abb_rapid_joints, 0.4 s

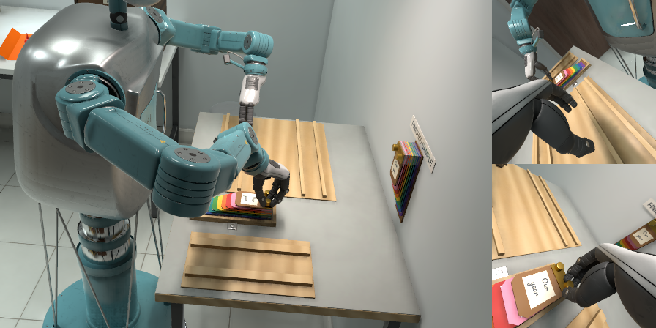R joints 105 48 -112 128 47 -54 66, 449 -123 60, -1 0 -100, 86 51 -1, 6, tips 14 34 124, 24 55 125, 6 55 125. L joints 55 56 -45 126 94 -76 -32, 375 165 98, 0 0 -100, 0 100 0, 65, tips 15 -7 124, 21 -87 125, 4 -87 125. Torso joints 272. Base. Camera 390 -1080 808, 0 83 -56, 100 5 7
T_ROB_R: MoveAbsJ [104.5,47.8,-111.8,128.3,47.5,-53.8,65.9], vmax, fine, tool0;
T_ROB_R: g_MoveTo 6.1;
T_ROB_R: Set_thumb [14.3,34.0,123.8];
T_ROB_R: Set_index [24.4,55.5,124.9];
T_ROB_R: Set_middle [6.4,54.6,125.3];
T_ROB_L: MoveAbsJ [55.2,56.4,-44.8,125.6,94.1,-76.2,-31.6], vmax, fine, tool0;
T_ROB_L: g_MoveTo 65.1;
T_ROB_L: Set_thumb [14.8,-6.6,124.4];
T_ROB_L: Set_index [21.0,-86.5,125.1];
T_ROB_L: Set_middle [4.0,-86.8,125.2];
Set_torso [272.0];
Set_base [0.0,0.0,0.0];

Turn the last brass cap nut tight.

T_ROB_R: MoveAbsJ [98.6,31.6,-104.8,126.7,47.9,-95.3,117.3], vmax, fine, tool0;
T_ROB_R: g_MoveTo 0.0;
T_ROB_R: Set_thumb [15.9,47.7,119.0];
T_ROB_R: Set_index [21.8,48.5,122.2];
T_ROB_R: Set_middle [6.1,47.3,121.7];
T_ROB_L: MoveAbsJ [55.2,56.5,-44.8,125.7,94.1,-76.2,-31.6], vmax, fine, tool0;
T_ROB_L: g_MoveTo 65.3;
T_ROB_L: Set_thumb [14.9,-6.2,124.5];
T_ROB_L: Set_index [21.0,-86.6,125.1];
T_ROB_L: Set_middle [4.2,-86.5,126.0];
